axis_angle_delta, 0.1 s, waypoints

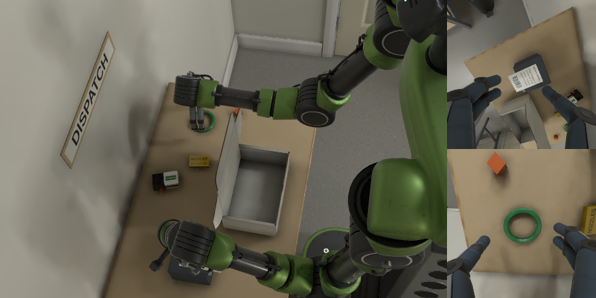R 595 -284 921, 0 0 -100, -14 99 0, 100, tips 0 -59 145, 12 58 147, -12 58 147. L 492 220 1112, 0 0 -100, 87 -50 0, 64, tips 0 41 146, 12 -39 146, -12 -39 146. Base. Camera 192 592 2437, 18 -44 -88, -97 -21 -9

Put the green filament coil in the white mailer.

right position: -0.1 0.0 -2.1; rotation: 0.93 -0.19 -0.33 0.5; gripper: 9.2; thumb: 0.0 0.7 0.1; index: 0.0 -0.4 0.0; middle: 0.0 -0.4 0.0
left position: 0.0 -0.1 0.0; rotation: 0.51 -0.40 -0.76 0.8; gripper: 6.3; thumb: 0.0 -0.1 -0.1; index: 0.0 0.0 0.0; middle: 0.0 0.0 0.0
base: 0.0 0.0 0.0
